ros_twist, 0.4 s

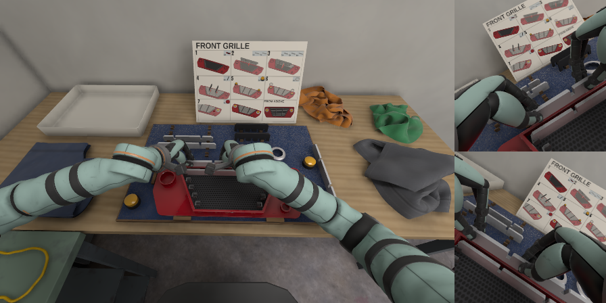R 484 14 95, 10 32 -94, 99 -2 10, 1, tips 12 31 104, 17 45 105, 3 45 105. L 486 108 95, 10 -36 -93, -99 2 -12, 1, tips 13 -30 105, 18 -43 106, 4 -45 104. Base. Head 0 41. Camera 165 1 540, 62 0 -78, 0 -100 0

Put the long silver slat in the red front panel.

right_twist: {linear: {x: -0.055, y: 0.007, z: -0.057}, angular: {x: -0.01, y: 0.00, z: -0.02}}
right_gripper: {position: 0.000}
right_thumb: {thumb_x: 0.000, thumb_y: 0.000, thumb_z: 0.000}
right_index: {index_x: 0.000, index_y: 0.000, index_z: 0.000}
right_middle: {middle_x: 0.000, middle_y: 0.000, middle_z: 0.000}
left_twist: {linear: {x: -0.053, y: 0.006, z: -0.058}, angular: {x: -0.01, y: 0.00, z: -0.01}}
left_gripper: {position: 0.000}
left_thumb: {thumb_x: 0.000, thumb_y: 0.000, thumb_z: 0.000}
left_index: {index_x: 0.000, index_y: 0.000, index_z: 0.000}
left_middle: {middle_x: 0.000, middle_y: 0.000, middle_z: 0.000}
cmd_vel: {linear: {x: 0.000, y: 0.000}, angular: {z: 0.000}}
head: {pan: 0.00, tilt: 0.00}
